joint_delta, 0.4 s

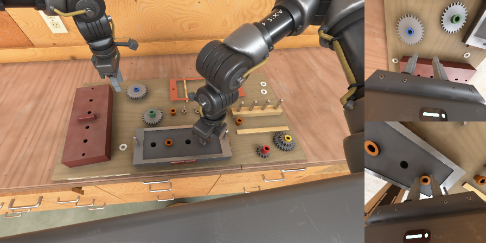R joints 106 15 -115 134 -65 -3 -15, 363 -132 68, 0 0 -100, 65 -76 0, 25. L joints 111 12 -118 83 -69 23 -113, 588 142 144, 0 0 -100, -100 5 0, 38. Torso joints 802. Base. Head -9 57. Camera 120 -11 564, 54 -9 -84, -16 -99 0

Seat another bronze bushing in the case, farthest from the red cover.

R486497494495500486497475 L500500500501500500500500 B500500500
